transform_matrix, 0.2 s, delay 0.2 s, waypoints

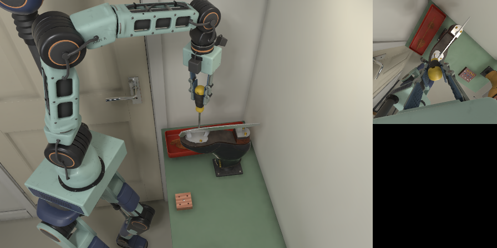R 333 296 1198, 1 -1 -100, 98 -19 1, 32. Base. Camera 539 -384 1891, -23 61 -76, 94 35 0
matrix: 0.188 0.982 0.008 0.333 0.982 -0.188 -0.011 0.296 -0.009 0.010 -1.000 1.198; gripper: 0.032
base: 0.000 0.000 0.000

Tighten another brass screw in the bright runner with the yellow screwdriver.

matrix: 0.886 0.463 0.009 0.333 0.464 -0.886 -0.011 0.296 0.002 0.014 -1.000 1.195; gripper: 0.000
